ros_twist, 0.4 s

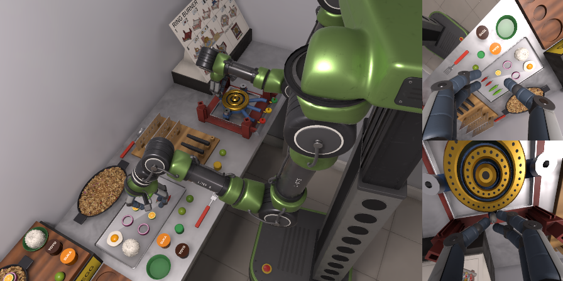R 484 -336 937, 3 3 -100, 26 97 4, 6, tips 0 -12 146, 12 14 147, -12 7 145. L 502 284 1073, 0 0 -100, 84 55 0, 39, tips 0 28 145, 12 -28 146, -12 -27 147. Base. Camera 102 650 2011, 25 -54 -80, -95 -31 -9

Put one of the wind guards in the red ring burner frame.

right_twist: {linear: {x: 0.086, y: 0.051, z: 0.083}, angular: {x: 0.07, y: 0.01, z: 0.51}}
right_gripper: {position: 0.020}
right_thumb: {thumb_x: 0.000, thumb_y: -0.014, thumb_z: 0.000}
right_index: {index_x: 0.000, index_y: 0.006, index_z: -0.002}
right_middle: {middle_x: 0.000, middle_y: 0.020, middle_z: 0.003}
left_twist: {linear: {x: 0.000, y: 0.000, z: 0.000}, angular: {x: 0.00, y: 0.00, z: 0.00}}
left_gripper: {position: 0.039}
left_thumb: {thumb_x: 0.000, thumb_y: 0.000, thumb_z: 0.000}
left_index: {index_x: 0.000, index_y: 0.000, index_z: 0.000}
left_middle: {middle_x: 0.000, middle_y: 0.000, middle_z: 0.000}
cmd_vel: {linear: {x: 0.000, y: 0.000}, angular: {z: 0.000}}
